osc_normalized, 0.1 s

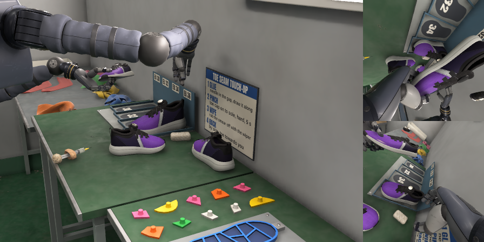R 591 -349 1111, -1 -3 -100, 64 77 -3, 56, tips 15 11 125, 21 82 125, 4 82 125, -12 83 121, -28 85 109. L 481 -95 1114, 44 -83 35, -8 35 93, 20, tips 15 -30 123, 20 -66 125, 3 -63 125, -13 -58 121, -28 -88 110. Base. Camera -666 -1238 1504, 77 54 -34, 57 -82 0

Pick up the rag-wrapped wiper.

[0.002, 0.009, -0.146, 0.014, 0.003, -0.026, -0.18, 0.000, 0.000, 0.000, 0.000, 0.000, 0.000, 0.000, 0.000, 0.000, 0.000, 0.000, 0.000, 0.000, 0.000, 0.000, 0.000, 0.000, 0.000, 0.000, 0.000, 0.000, 0.90, 0.000, 0.000, 0.000, 0.000, 0.000, 0.000, 0.000, 0.000, 0.000, 0.000, 0.000, 0.000, 0.000, 0.000, 0.000, 0.000, 0.000, 0.000]
